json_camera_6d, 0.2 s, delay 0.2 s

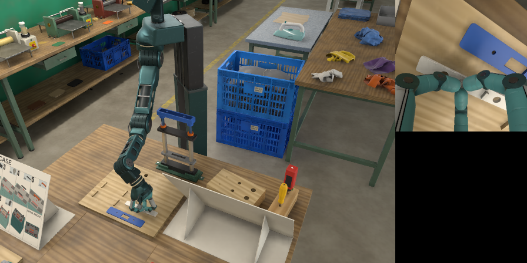R -236 346 1451, 2 81 59, -90 -25 37, 6, tips 0 -10 136, 10 6 137, -10 6 137. Base. Camera 1166, -2 -81 -59
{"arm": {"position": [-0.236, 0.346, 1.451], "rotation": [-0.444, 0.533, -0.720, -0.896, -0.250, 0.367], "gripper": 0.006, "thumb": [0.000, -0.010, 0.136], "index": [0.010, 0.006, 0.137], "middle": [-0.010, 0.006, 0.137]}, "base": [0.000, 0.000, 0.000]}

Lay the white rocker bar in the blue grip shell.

{"arm": {"position": [-0.236, 0.343, 1.448], "rotation": [-0.444, 0.532, -0.721, -0.896, -0.250, 0.367], "gripper": 0.000, "thumb": [0.000, -0.003, 0.131], "index": [-0.001, 0.000, 0.128], "middle": [0.001, 0.000, 0.128]}, "base": [0.000, 0.000, 0.000]}
